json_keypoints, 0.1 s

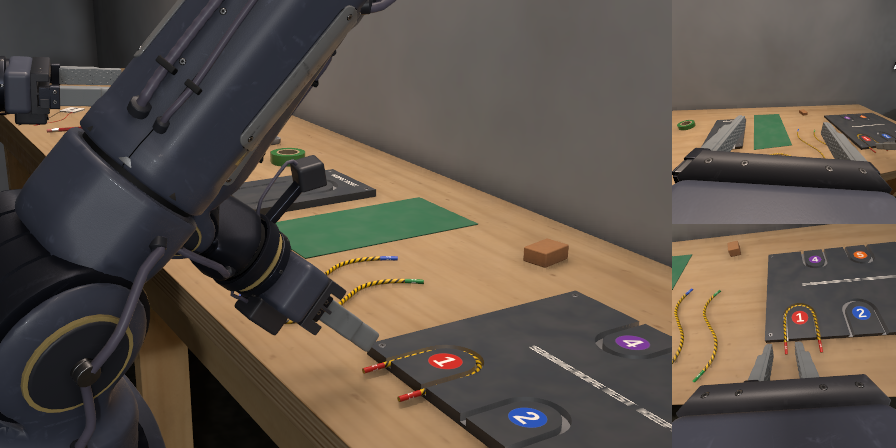R 375 -76 914, 74 -2 -67, -3 -100 -1, 31. L 303 334 1087, 96 -29 -7, -29 -96 -2, 110. Camera -56 -727 1282, 51 80 -32, 84 -54 0
{"right": {"points": [286.0, -74.0, 994.8, 375.8, -50.7, 914.5, 374.2, -101.5, 914.1]}, "left": {"points": [188.8, 368.3, 1096.2, 284.7, 271.8, 1086.0, 322.2, 396.2, 1089.0]}}

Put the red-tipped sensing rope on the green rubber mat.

{"right": {"points": [285.7, -71.7, 990.0, 377.1, -52.0, 910.6, 374.0, -102.7, 910.7]}, "left": {"points": [188.7, 368.1, 1096.1, 284.5, 271.5, 1086.0, 322.1, 395.9, 1089.2]}}
